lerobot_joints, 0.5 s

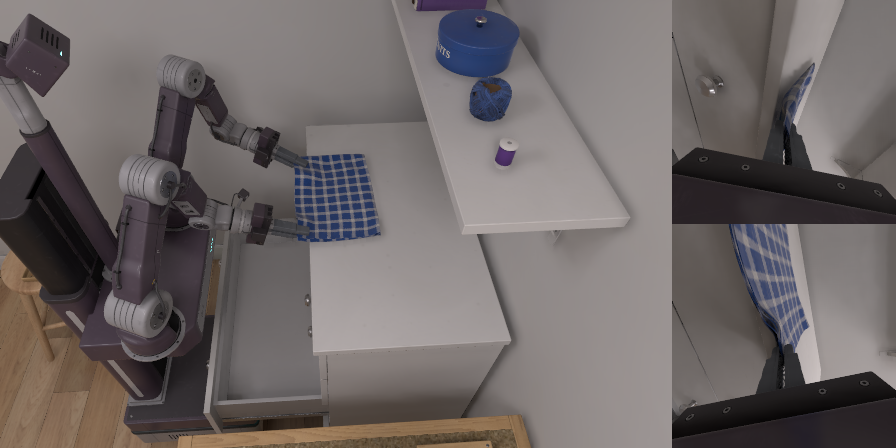R joints -67 28 132 -104 66 70, 417 63 873, 95 -3 -31, 31 1 95, 5. L joints 60 25 138 92 72 -65, 418 313 883, 88 -37 -29, 31 0 95, 5. Torso joints 479. Camera 454 -729 1842, 4 64 -76, 100 -6 0
{"right_j1.pos": -67.1, "right_j2.pos": 28.5, "right_j3.pos": 132.3, "right_j4.pos": -103.8, "right_j5.pos": 66.0, "right_j6.pos": 69.5, "right_grip.pos": 5, "left_j1.pos": 60.0, "left_j2.pos": 25.0, "left_j3.pos": 138.0, "left_j4.pos": 91.6, "left_j5.pos": 71.8, "left_j6.pos": -65.2, "left_grip.pos": 5, "t1.pos": 478.8}

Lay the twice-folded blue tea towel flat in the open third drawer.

{"right_j1.pos": -66.2, "right_j2.pos": 19.8, "right_j3.pos": 130.3, "right_j4.pos": -95.9, "right_j5.pos": 58.9, "right_j6.pos": 56.3, "right_grip.pos": 0, "left_j1.pos": 59.5, "left_j2.pos": 16.1, "left_j3.pos": 136.9, "left_j4.pos": 85.5, "left_j5.pos": 67.3, "left_j6.pos": -51.4, "left_grip.pos": 0, "t1.pos": 479.0}
